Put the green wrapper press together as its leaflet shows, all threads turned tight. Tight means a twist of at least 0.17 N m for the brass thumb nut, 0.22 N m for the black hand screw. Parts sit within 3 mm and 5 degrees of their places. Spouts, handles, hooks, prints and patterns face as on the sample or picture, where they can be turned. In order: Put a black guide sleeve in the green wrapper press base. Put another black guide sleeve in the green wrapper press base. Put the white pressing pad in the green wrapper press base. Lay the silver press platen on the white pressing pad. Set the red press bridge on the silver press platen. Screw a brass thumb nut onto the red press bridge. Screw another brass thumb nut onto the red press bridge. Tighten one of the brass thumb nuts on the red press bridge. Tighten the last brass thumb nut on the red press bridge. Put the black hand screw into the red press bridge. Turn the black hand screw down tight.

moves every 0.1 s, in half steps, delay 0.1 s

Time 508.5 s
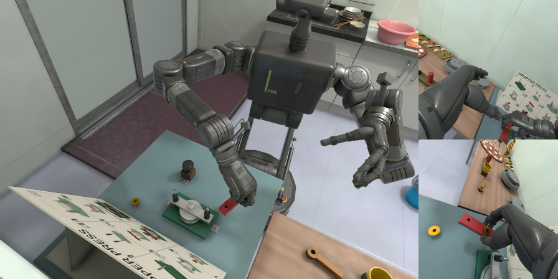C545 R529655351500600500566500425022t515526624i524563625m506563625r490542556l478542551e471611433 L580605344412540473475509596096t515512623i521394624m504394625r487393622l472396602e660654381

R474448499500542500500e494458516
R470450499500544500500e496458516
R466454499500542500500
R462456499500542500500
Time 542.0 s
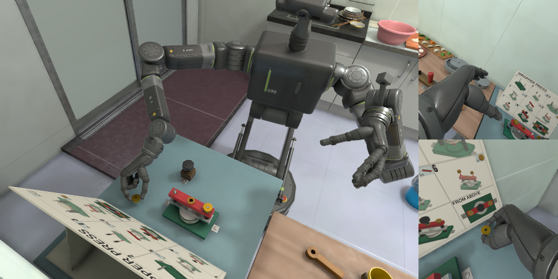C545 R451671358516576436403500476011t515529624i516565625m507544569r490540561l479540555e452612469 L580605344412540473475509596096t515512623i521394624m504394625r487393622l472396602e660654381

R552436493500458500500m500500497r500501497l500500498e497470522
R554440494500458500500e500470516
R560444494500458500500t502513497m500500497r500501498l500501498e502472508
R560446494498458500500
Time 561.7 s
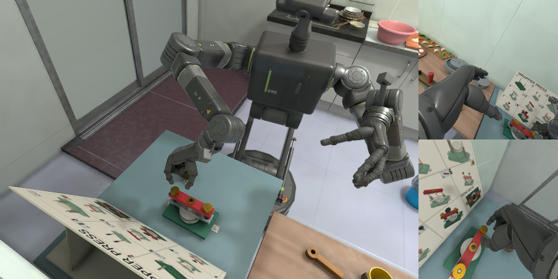C545 R486648354494596471405503530020t515522624i515571625m507544574r490540565l478539559e481588431 L580605344412540473475509596096t515512623i521394624m504394625r487393622l472396602e660654381

R516498492492456498500
R516496490492456496500
R516498490492456496500
R516498490490456496500e473502529
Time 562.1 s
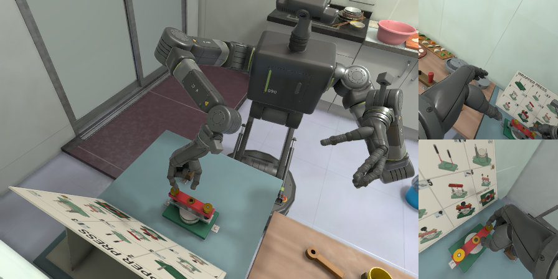C545 R489648352506594466400506498020t515522624i515571625m507544574r490540566l479539560e474587438 L580605344412540473475509596096t515512623i521394624m504394625r487393622l472396602e660654381

R516500490490456498500e475504527
R516500490490456498500
R516502490492456498500
R516502488492456496500
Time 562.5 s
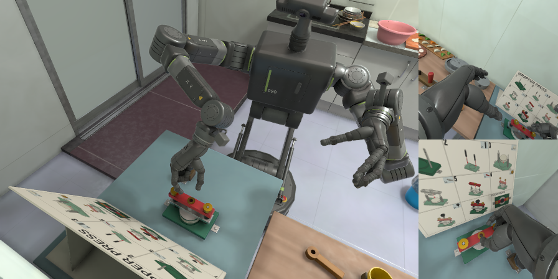C545 R493648350518591464405507470020t515522624i515571625m507544574r490540566l479539560e469589443 L580605344412540473475509596096t515512623i521394624m504394625r487393622l472396602e660654381

R516502488492456498500
R516502488490456498500
R516502488490456498500
R516502488490456496500e481518517
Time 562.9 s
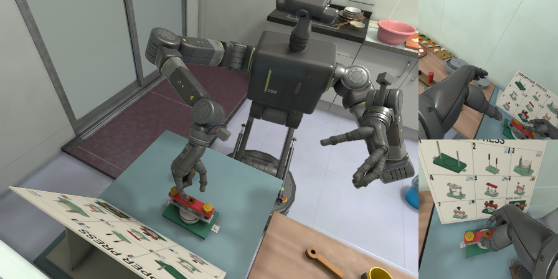C545 R497649347529589466418505444020t515522624i515571625m507544574r490540566l479539560e465593447 L580605344412540473475509596096t515512623i521394624m504394625r487393622l472396602e660654381

R514506488492456496500
R514506488492456498500
R516506488492456498500
R516508488490456498500
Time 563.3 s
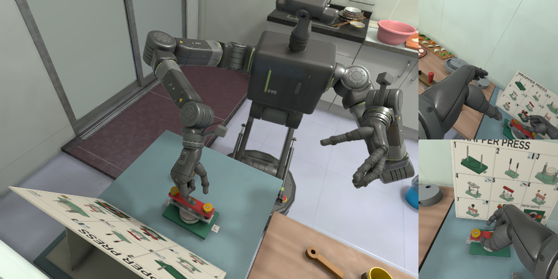C545 R500650345540587472437504422020t515522624i515571625m507544574r490540566l479539560e462597449 L580605344412540473475509596096t515512623i521394624m504394625r487393622l472396602e660654381

R516510488490458496500
R516518490492466498500
R516526490496478498500e504516486
R516530494498488500500e506512484
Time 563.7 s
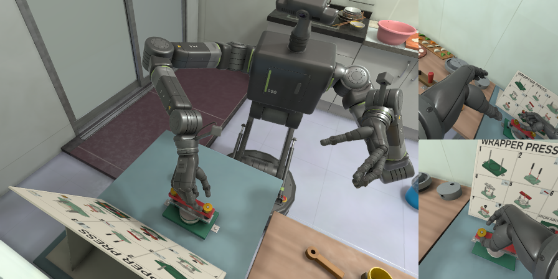C545 R503652343548585478457501410020t515522624i515571625m507544574r490540566l479539560e461601449 L580605344412540473475509596096t515512623i521394624m504394625r487393622l472396602e660654381

R514524496
R508516500
hold
hold
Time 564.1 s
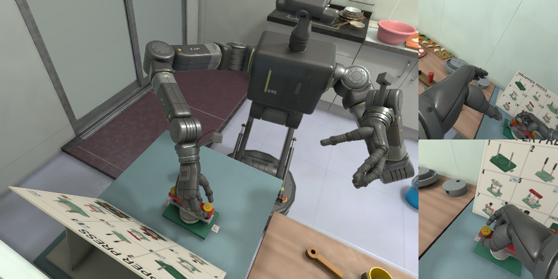C545 R505658342549585480462500408020t515522624i515571625m507544574r490540566l479539560e462603447 L580605344412540473475509596096t515512623i521394624m504394625r487393622l472396602e660654381

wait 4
R500498502
hold
hold
R502496502504500510500t500505500i500495500
R502496502509500520500t500510500i500489500
R506494500511500526500t500511500i500488500
